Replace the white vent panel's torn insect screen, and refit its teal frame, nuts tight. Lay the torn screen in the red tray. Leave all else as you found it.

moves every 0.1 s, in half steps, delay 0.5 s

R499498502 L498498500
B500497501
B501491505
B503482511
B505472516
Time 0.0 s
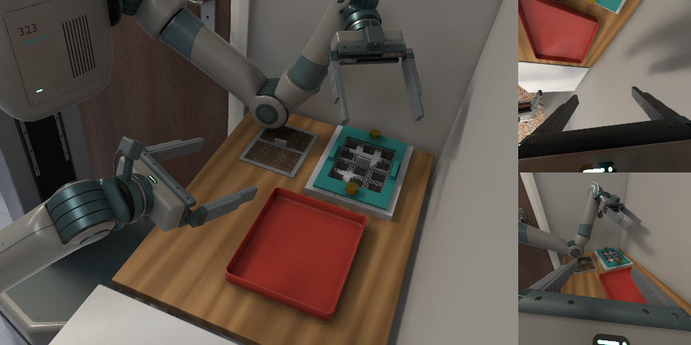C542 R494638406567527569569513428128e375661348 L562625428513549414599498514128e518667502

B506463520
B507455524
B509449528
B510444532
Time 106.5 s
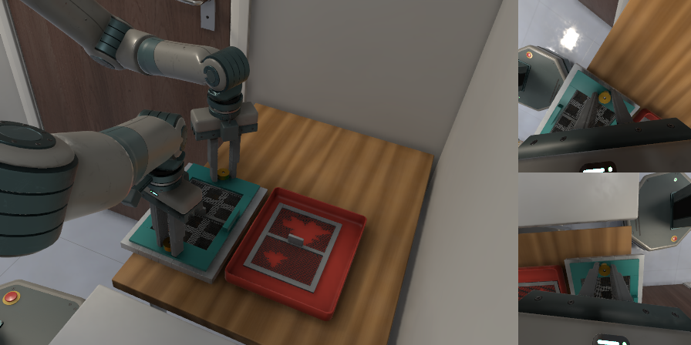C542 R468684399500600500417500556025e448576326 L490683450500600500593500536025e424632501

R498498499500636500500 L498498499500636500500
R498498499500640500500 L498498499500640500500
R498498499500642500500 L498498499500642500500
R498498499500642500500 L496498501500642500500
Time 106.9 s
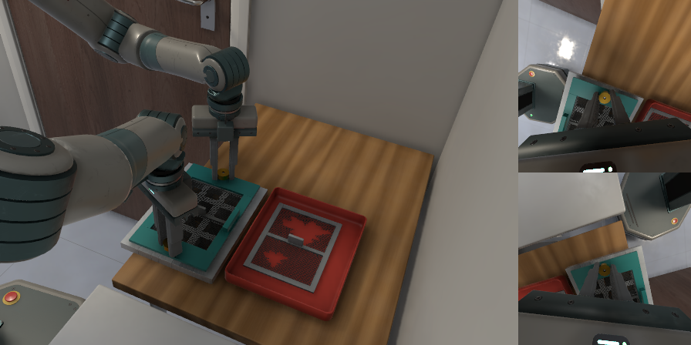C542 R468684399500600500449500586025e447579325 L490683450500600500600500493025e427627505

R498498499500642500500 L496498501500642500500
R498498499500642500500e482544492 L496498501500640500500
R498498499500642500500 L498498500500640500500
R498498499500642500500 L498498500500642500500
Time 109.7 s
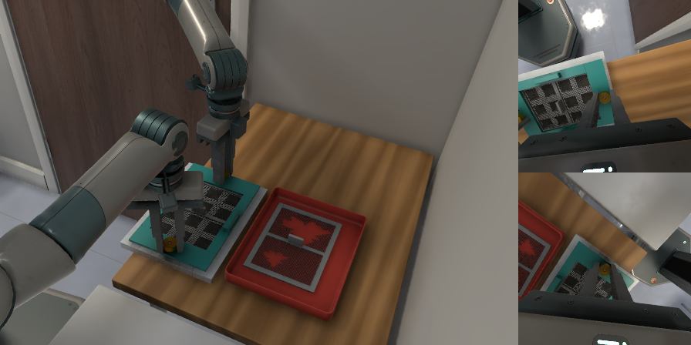C542 R468684399500600501400500491025e421624328 L490684450500600500550500586025e449591520

R498496499500364500500 L498498499500364500500
R498498499500364500500 L498498499502364500500
R498498499500364500500 L498498499502364500500
R498498499500364502500 L498498499502364500500
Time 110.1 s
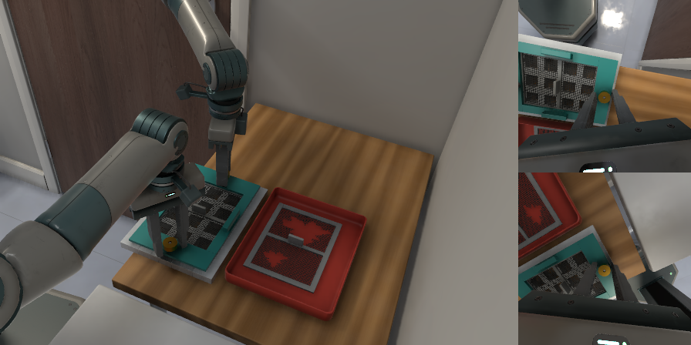C542 R468684399500600500426500433037e426617324 L491684450500600500488500599037e448593520

R498496499500364502500 L498498499500364498500
R498496499500364502500 L498498499500364498500
R498498499500366500500 L496498499500364500500
R498498499500366500500 L496498499500364500500
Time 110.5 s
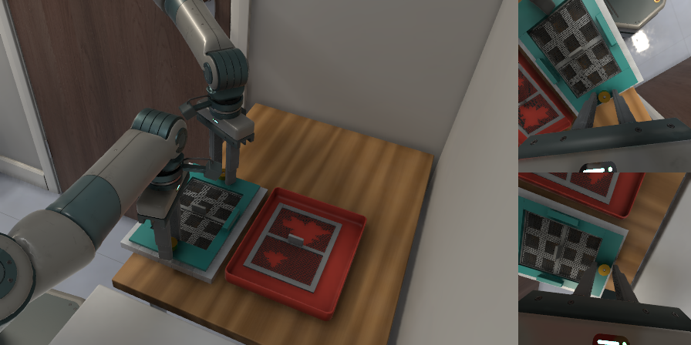C542 R468684399501600500500500400037e433608322 L491684450499600500418500558037e445597519

R498498499500364500500 L498498499502364500500
R500496498500364502500 L498498500502364500500
R500496498500364502500 L498498499500364500500e486530487
R498498500500364502500 L498498499500364500500
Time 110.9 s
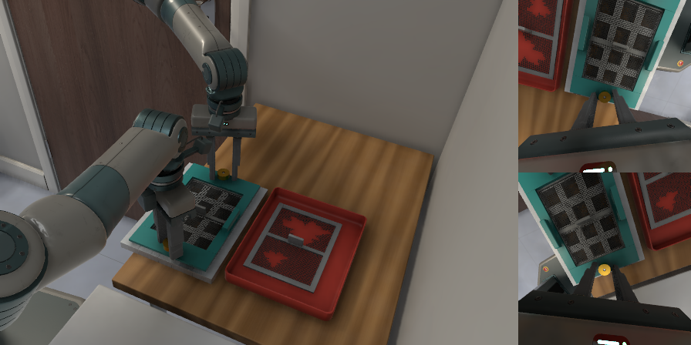C542 R468684399500600500574500432037e438600321 L490684450500600499402500478037e442602519

R498498500500364500500 L500498500500364500500
R498498499500364500500 L498498499500364500500
R497498497500364500500 L498498499500364500500
R498498499500364500500 L498498499502364500500
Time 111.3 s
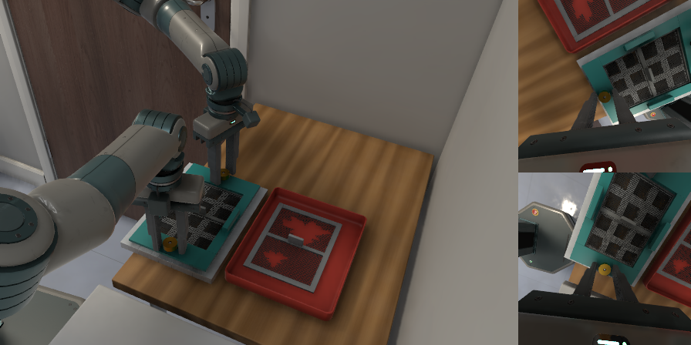C542 R468684398500600500600500509037e441592321 L490684450500600500451500413037e439608517

R498498500500364500500 L498498499502364500500
R498496499500364500500 L498498499500364500500
R498498499500366500500 L498498500500368500500
R498496499500378500500 L498498499502378500500
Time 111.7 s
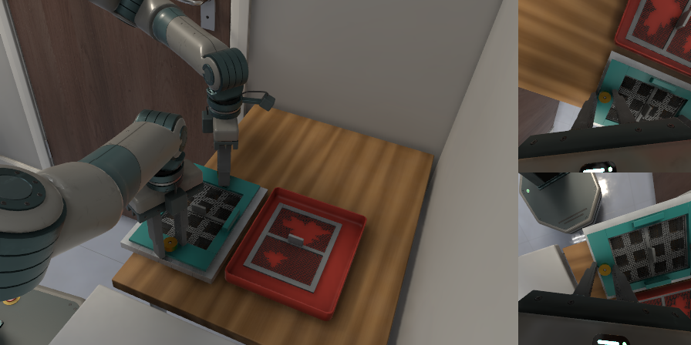C542 R468684399500600500560500580037e444586323 L491684450500600500531500405037e435614514

R498498499498392500500 L496498499502392500500e479538466
R500498498498414500500 L498498499502414500500
R498498499500440500480 L498498500501440498480
R498498500500480500500 L498498499500480500500
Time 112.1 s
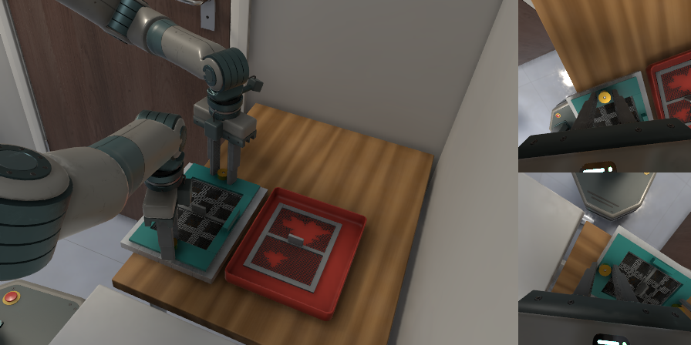C542 R468684399501600500482500598037e446580324 L491684450500600499591500459037e430623509

R498498499500518500500 L498498499500518500500
R498498499500554500500 L498498499500556500500
R498498499500582500500 L498498499500582500500
R498498499500604500500 L498498499500606500500
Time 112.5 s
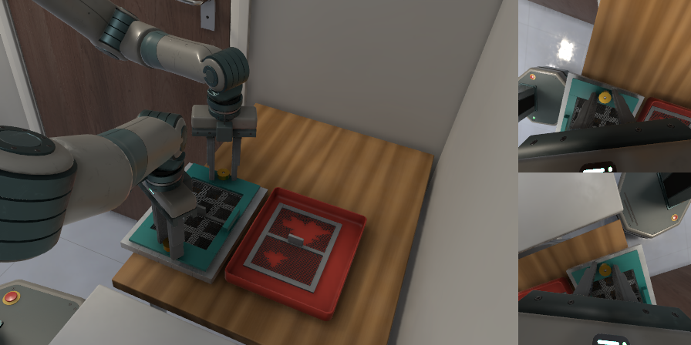C542 R468684399500600500432500573032e447577326 L491684450500600500599500514026e426629504

R498498499500620500490 L498498499500620500500
R498498499500628500500 L498498499500628500500
R498498499500632500500 L498498500500632500500
R498498499500634500500 L498498500500632500500
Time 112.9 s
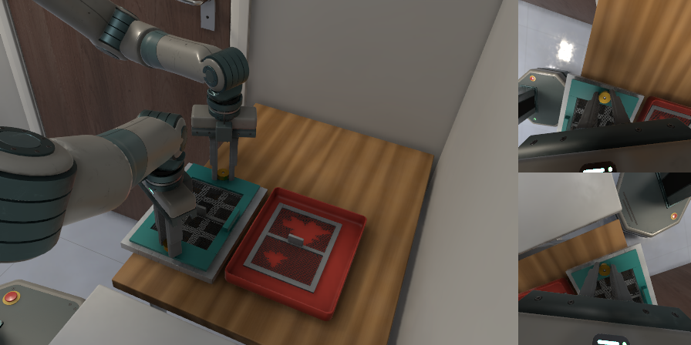C542 R468684399500600500451500587025e447579325 L490684450500600500599500490025e428626506

R498498499500634500500 L498498500500632500500
R498498499500634500500 L498498500500632500500
R498498499500632500500 L498498500500634500500
R498498499500632500500 L496498501500634500500
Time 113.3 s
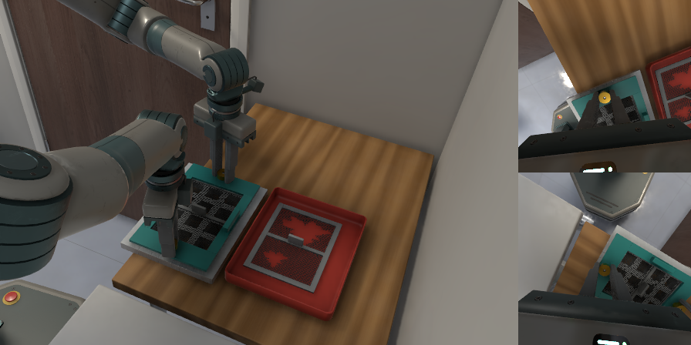C542 R468684399500600500525500597025e445583324 L491684450500600500565500424025e433618512

R498498499500634500500e480544493 L498498500500632500500
R498498499500634500500 L498498500500632500500
R497498497500634500500 L498498500500632500500
R497498497500632500500 L498498500500634500500
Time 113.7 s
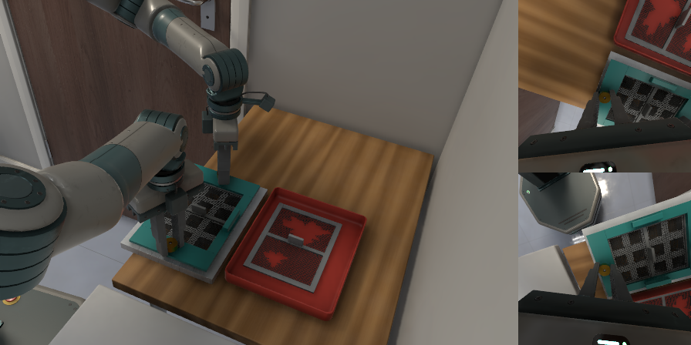C542 R468684399500600500588500548025e443589322 L491684450500600500490500401025e437611515

R498498499500632500500 L499498502500632500500
R498498499500626500500 L499498502500628500500
R498498499500620500500 L499498502500620500500
R498498499500612500500 L499498502500612500500
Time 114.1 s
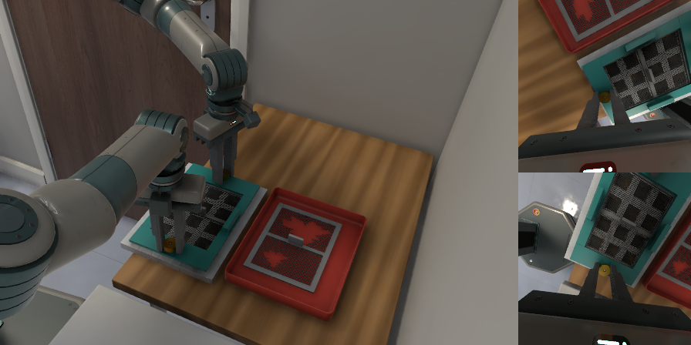C542 R468684399500600500595500470025e440596321 L490684450500600500421500439025e441605518

R497498497500604500500 L499498502500604500500e517474502
R497498497500596498500 L499498502500594500500
R497498497500586498500 L499498502500584500500
R499498496500566500500 L499498502500566500500
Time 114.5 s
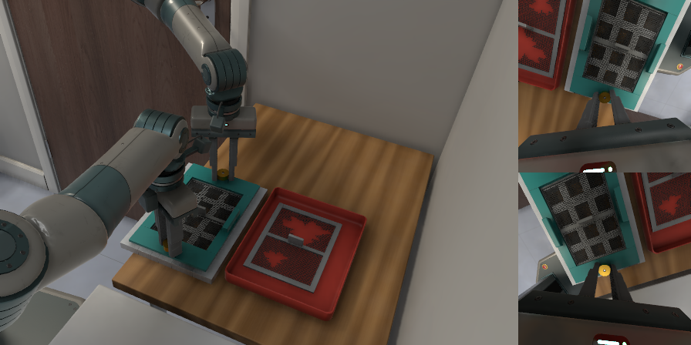C542 R468684399500600500547500412025e436603321 L490684450500600500401500513025e443601519

R499498496500548500500 L499498502500548500500
R499498496500534500500 L499498502502536500500
R499498496500530500500 L499498502502530500500
R499498496500530500500 L499498502502528500500
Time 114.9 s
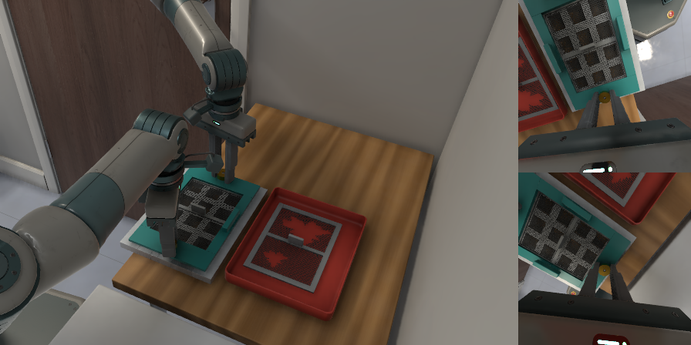C542 R468684399500600500489500401025e432609322 L490684450500600500424500565025e446596520

R499498496500530500500 L499498502502528500500
R498498499500492500500 L498498499500494500500
hold
hold
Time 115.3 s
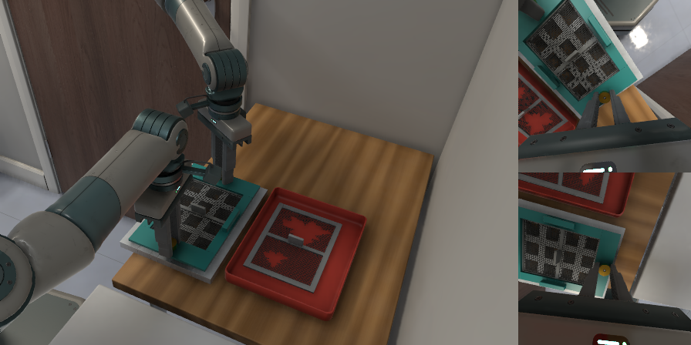C542 R468684399500600500466500406025e431611322 L490684450500600500443500582025e447595520

hold
hold
R496498501500496500525 L500498498500496498519
hold
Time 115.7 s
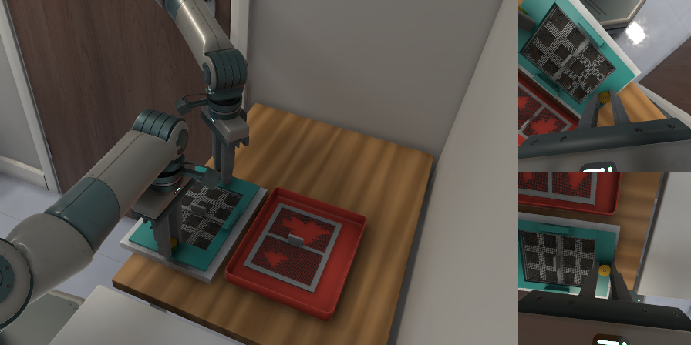C542 R468684399500600500462500408025e430611322 L490684450499600500447500584025e447595520

hold
hold
R498490499 L500490498
R498474499 L498474499
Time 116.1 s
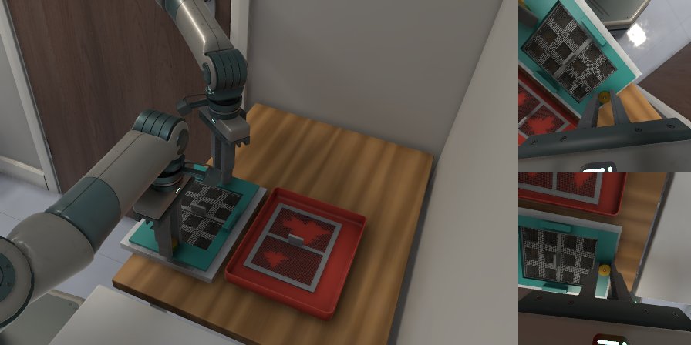C542 R468684399500600500463500407031e430611322 L490684450500600500445500584037e447595520

R496454493501500498503 L492456494504496499500
R490432478503500495500 L474440480509486496500
R480424454506500490508 L451440461515474492496
R470430425510500483500 L430456444522460488500
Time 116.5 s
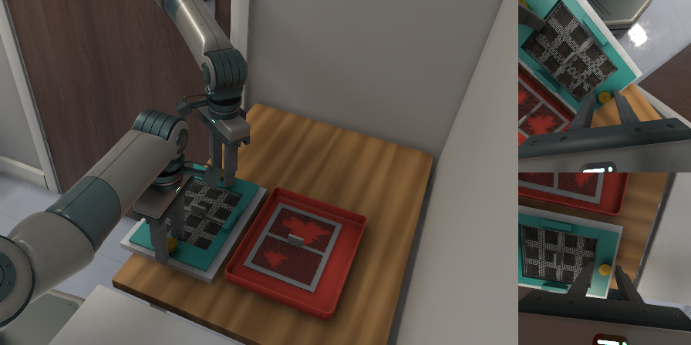C542 R468684399500600500464500407050e431611322 L490684450500600499444501583044e446595520

R463446404511500479508 L415472433525452485500
R458456393512500476500 L409482428528450480500
R458460391512500476500 L407488429528448479500e540560389
R458460391512500476500 L410494432527448475500e551542376
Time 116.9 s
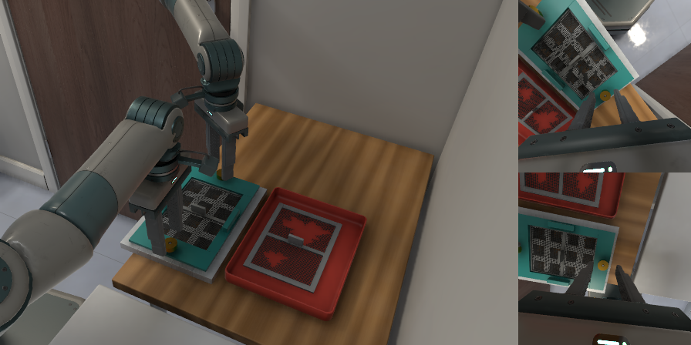C542 R467674396503600502464503407061e431608316 L487675447502600504438499579040e448594519

R462460398513500478500 L424500443523454476497e553522383
R468466415510500481500 L450508467514472484500e537506420
R474476439507500486500 L476514488e519498462
R484486469 L492512500502496500500e509494487
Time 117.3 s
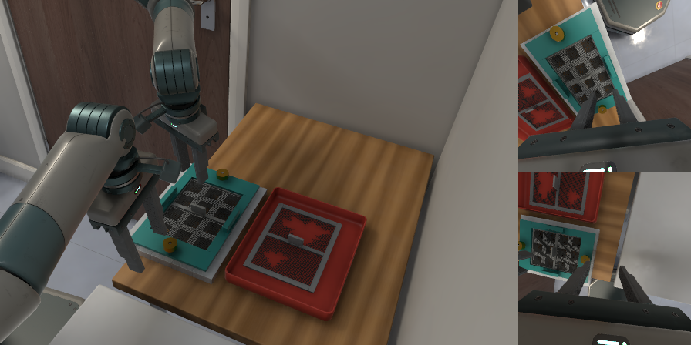C542 R460665378517598509466515407069e422607292 L472671435509597521418496556040e453604505

R493494489 Le503496495
hold
hold
hold
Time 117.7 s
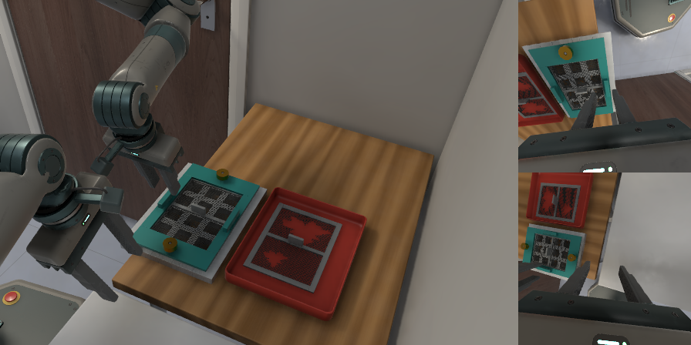C542 R455659362529594516468525409069e409605272 L462673428515593533408501538037e460607490

hold
hold
hold
hold
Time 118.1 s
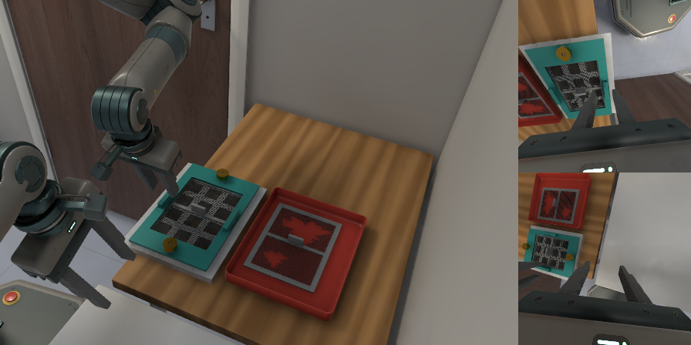C542 R454659361530594516468526409069e407605270 L462674428514593533407501538037e460606490

hold
hold
L499500502
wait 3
L499508504
L499520511e503492505
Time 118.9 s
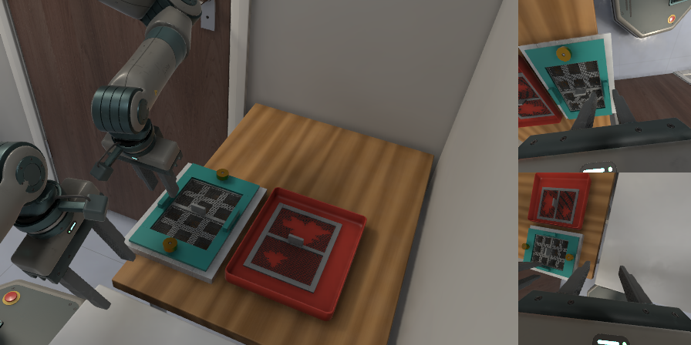C542 R454659361530594516468526409069e407605270 L462674428514593533407501538037e460606490

L500534516e506486509
L503540518500502500500e504488509
L502536516
L501526512
L500514506500500500500
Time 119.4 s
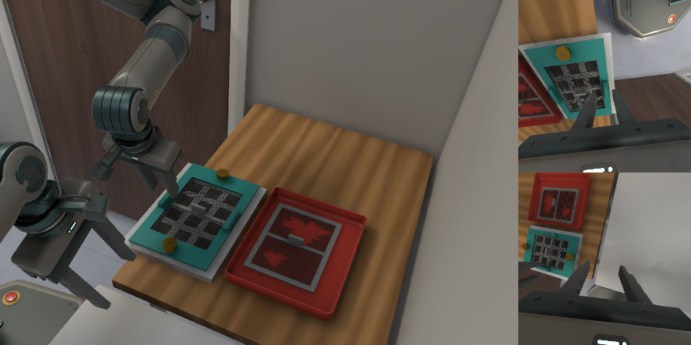C542 R454659361530594516468526409069e407605270 L462675428514593533407501538037e460606491

hold
hold
L498498500500500500463
L498498500
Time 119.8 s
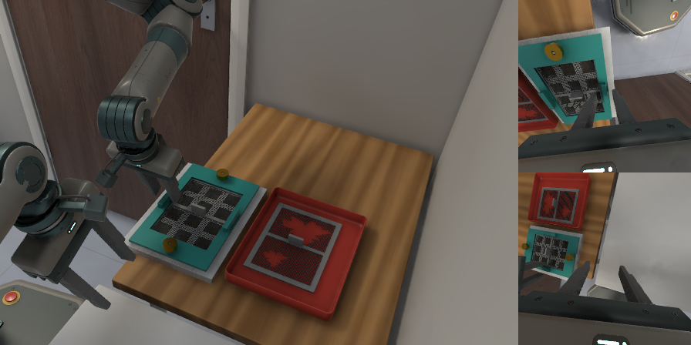C542 R454659361530594516468526409069e407605270 L462681431514593533408500539037e460605492

hold
hold
hold
hold
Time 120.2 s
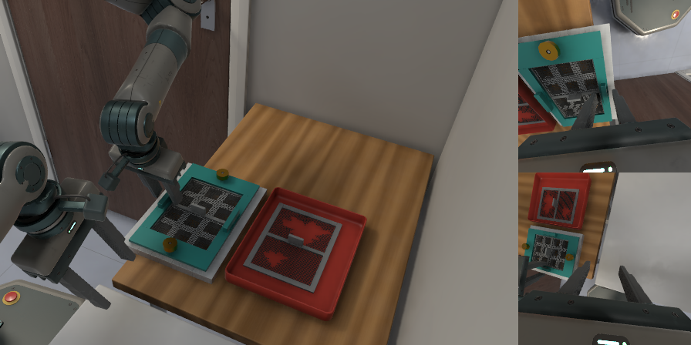C542 R454659361530594516468526409069e407605270 L462683432514593533408500539032e460605493

L503498514
L511498528
L523498556
L531498579
L536498592
L537498596
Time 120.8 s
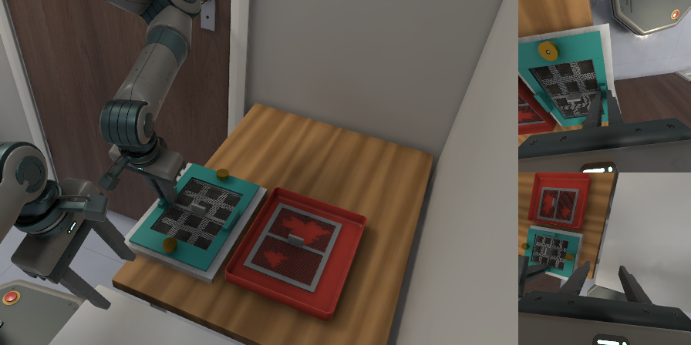C542 R454659361530594516468526409069e407605270 L462683432514593533408500539011e459605493

L539498597
L539498597
L540498599
L537498598
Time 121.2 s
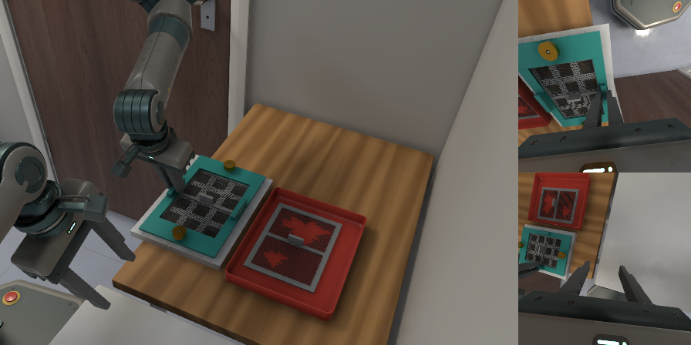C542 R454659361530594516468526409069e407605270 L467683444514593533408500539011e457599504

L538498600
L539498597
L539496597
L539496597e474458542
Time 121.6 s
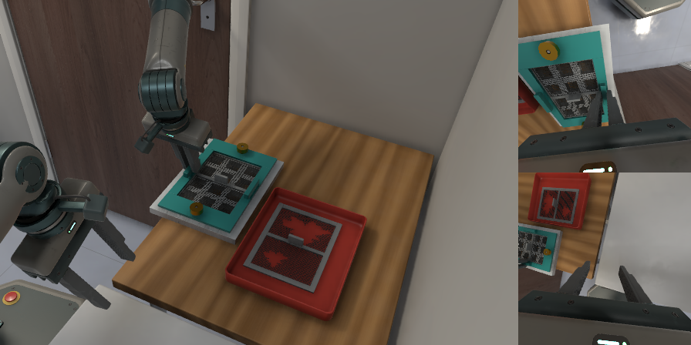C542 R454659361530594516468526409069e407605270 L474683460513594532408500539011e451591517

L545496594
L553496588
L568496571
L579496552
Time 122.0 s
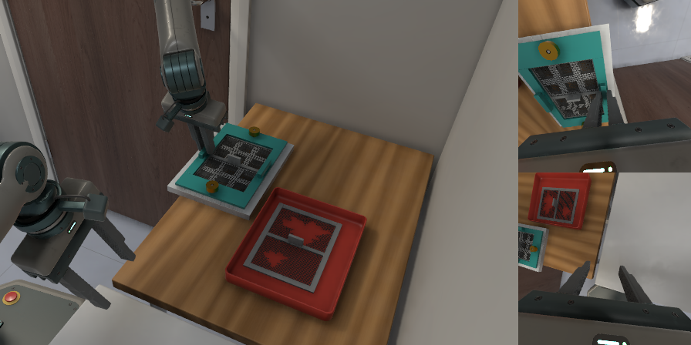C542 R454659361530594516468526409069e407605270 L481683477513594532408500539011e445584528

L592496528
L598496504
L601496482
L599496468
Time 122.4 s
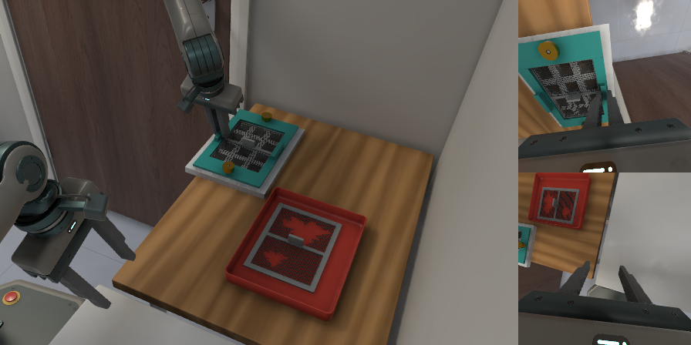C542 R454659361530594516468526409069e407605270 L490683493513594532408499539011e441578533

L597496461501502496500
L595496459e557516432
L595496459
L595494459
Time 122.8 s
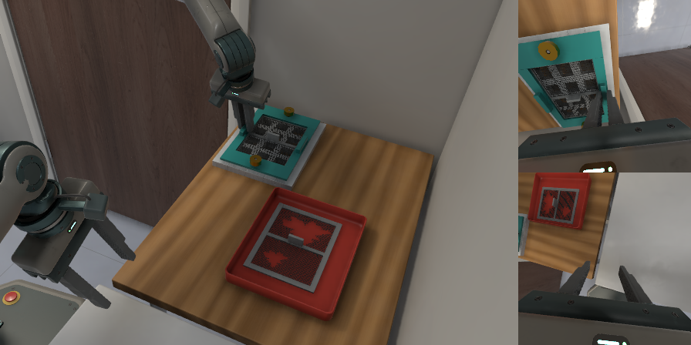C542 R454659361530594516468526409069e407605270 L507683496512594533408499538012e447579528

L597494459
L595494459
L591494460
L586494464
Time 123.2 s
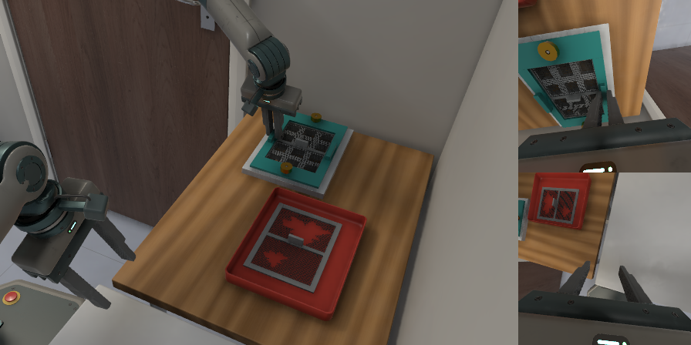C542 R454659361530594516468526409069e407605270 L524683490513593534408499539011e457583516

L569494470
L553494474
L536494480
L527494485
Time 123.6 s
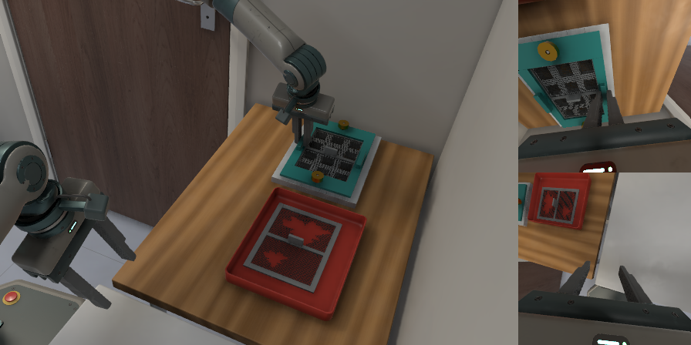C542 R454659361530594516468526409069e407605270 L541683483513593533408499539011e466585501

L520494489
L516494492500500498525
R498498499 L511494493
hold
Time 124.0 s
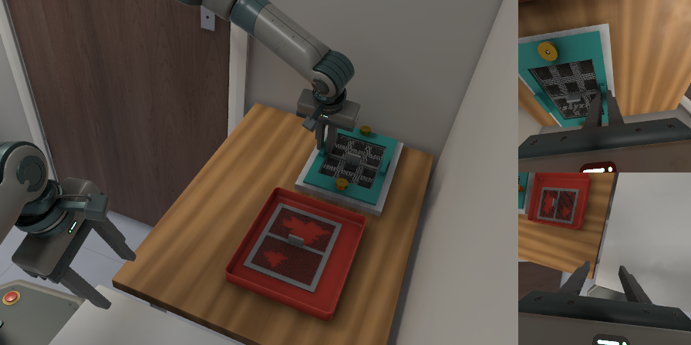C542 R454659361530594516468526409069e407605270 L552683479513593533408499539011e471587489

hold
hold
hold
hold
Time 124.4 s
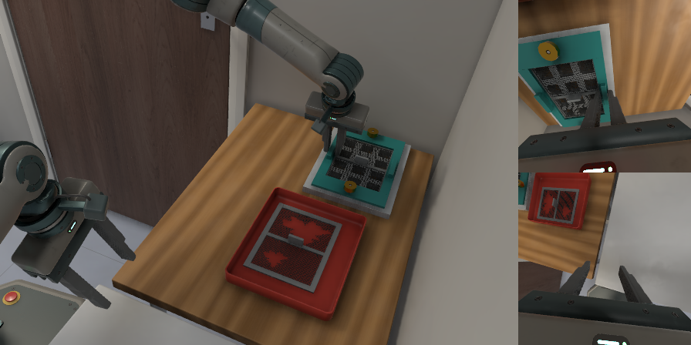C542 R454659361530594516468526409069e407605270 L556683477514593533408500539036e473587484

hold
L495496497
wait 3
L495482495
L491466490
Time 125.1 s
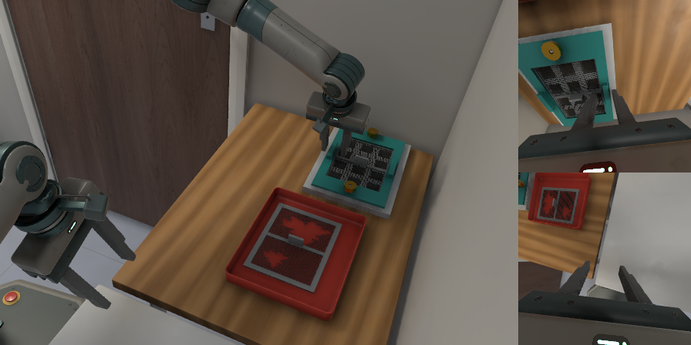C542 R454659361530594516468526409069e407605270 L556683477514593533408500539036e472587484

L485444481e503470520
L475428473500500500521e502462531
L455418470e495458547
L436416469500500500532
L422418468
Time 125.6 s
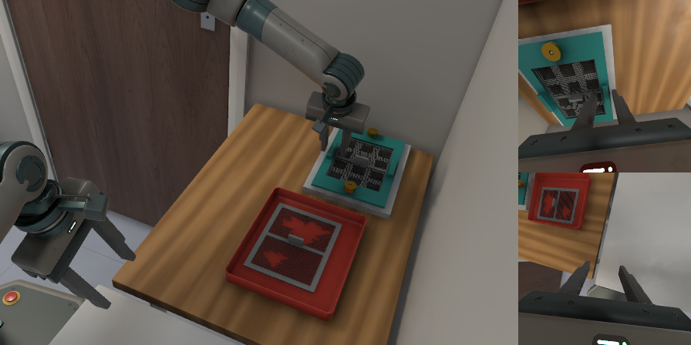C542 R454659361530594516468526409069e407605270 L556681477514593533408500539036e472586486

L418422469
L428434475
L441450480
L464468489
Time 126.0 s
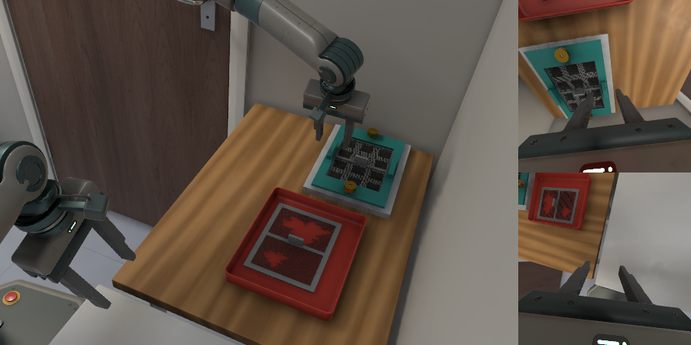C542 R454659361530594516468526409069e407605270 L551669472515593533408501539070e471579495

hold
hold
hold
hold
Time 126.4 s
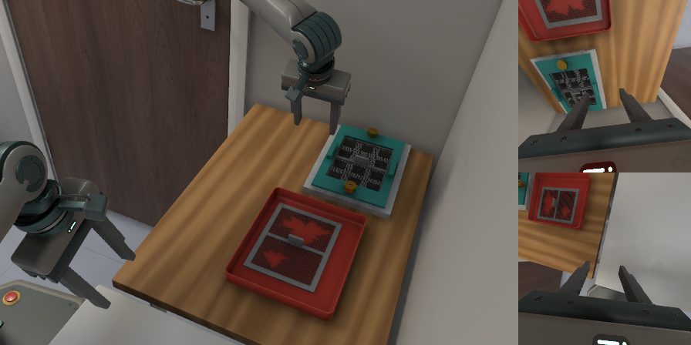C542 R454659361530594516468526409069e407605270 L538657468516593533408501539070e468574504

hold
hold
hold
hold
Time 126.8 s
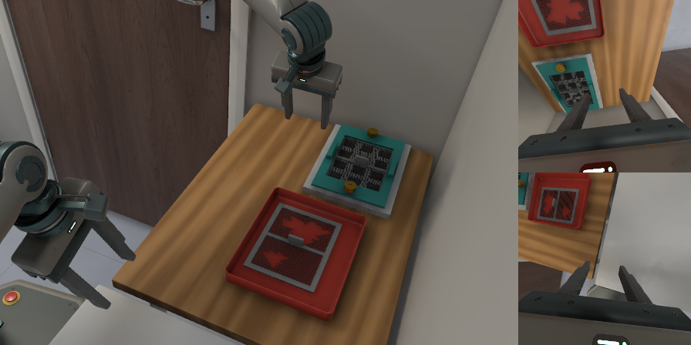C542 R454659361530594516468526409069e407605270 L535654467515593533408501539070e468573505

hold
hold
hold
hold
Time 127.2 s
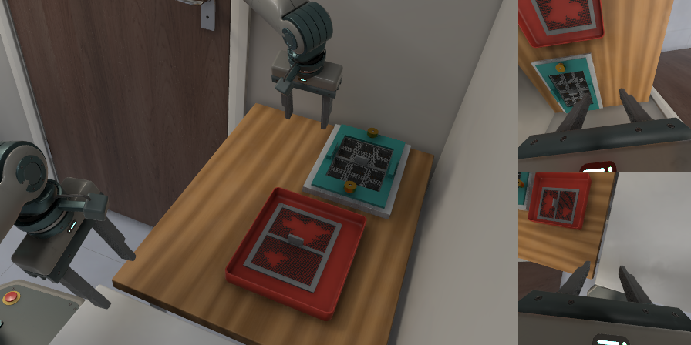C542 R454659361530594516468526409069e407605270 L535654467514593533408500539070e468573505

hold
hold
hold
hold
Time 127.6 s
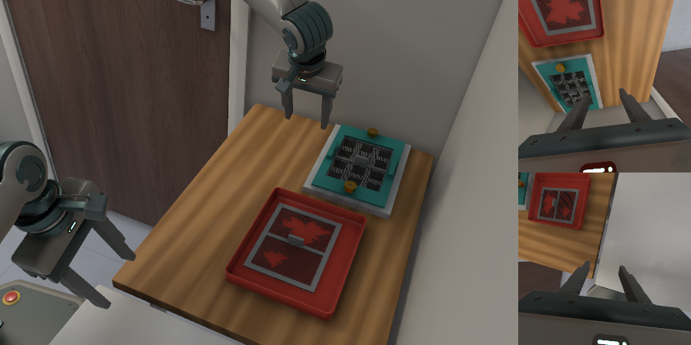C542 R454659361530594516468526409069e407605270 L535654467514593533408500539070e468573505

done
